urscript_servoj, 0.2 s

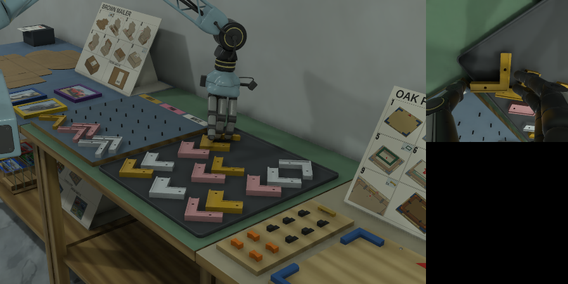R joints -45 66 -41 81 47 60 98, 751 278 41, -15 -1 -99, -28 -96 6, 98, tips 0 -78 176, 30 43 178, 0 43 178, -30 126 155. Torso joints 561. Base. Camera 118 -1204 693, 36 85 -40, 92 -39 1
servoj([-0.7927, 1.1522, -0.7176, 1.4061, 0.8181, 1.0541, 1.7127])
rq_move(91)
set_thumb([0.000, -0.078, 0.176])
set_index([0.030, 0.043, 0.178])
set_middle([0.000, 0.043, 0.178])
set_ring([-0.030, 0.126, 0.155])
set_torso([0.561])
set_base([0.000, 0.000, 0.0000])

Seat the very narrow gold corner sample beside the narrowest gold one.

servoj([-0.7967, 1.1588, -0.7203, 1.4003, 0.8138, 1.0577, 1.7224])
rq_move(88)
set_thumb([0.000, -0.080, 0.175])
set_middle([0.000, 0.044, 0.178])
set_base([0.000, 0.000, -0.0001])
